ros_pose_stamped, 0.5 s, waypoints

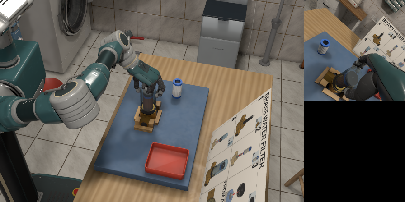R 489 92 164, 0 0 -100, 100 -4 0, 52, tips 17 13 124, 23 81 126, 6 79 126, -10 42 56, -22 42 51. Camera 628 -849 1061, -9 70 -70, 99 15 1
pose: {position: {x: 0.4888, y: 0.0921, z: 0.1640}, orientation: {x: -0.722, y: -0.692, z: 0.001, w: 0.002}}
gripper: {position: 0.0522}
thumb: {thumb_x: 0.0172, thumb_y: 0.0127, thumb_z: 0.1245}
index: {index_x: 0.0234, index_y: 0.0806, index_z: 0.1256}
middle: {middle_x: 0.0060, middle_y: 0.0793, middle_z: 0.1258}
ring: {ring_x: -0.0100, ring_y: 0.0420, ring_z: 0.0560}
little: {little_x: -0.0219, little_y: 0.0418, little_z: 0.0510}

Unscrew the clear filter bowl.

pose: {position: {x: 0.4885, y: 0.0922, z: 0.1652}, orientation: {x: -0.322, y: -0.947, z: -0.001, w: 0.002}}
gripper: {position: 0.0351}
thumb: {thumb_x: 0.0170, thumb_y: 0.0347, thumb_z: 0.1215}
index: {index_x: 0.0230, index_y: 0.0714, index_z: 0.1246}
middle: {middle_x: 0.0057, middle_y: 0.0698, middle_z: 0.1238}
ring: {ring_x: -0.0098, ring_y: 0.0407, ring_z: 0.0621}
little: {little_x: -0.0207, little_y: 0.0392, little_z: 0.0573}
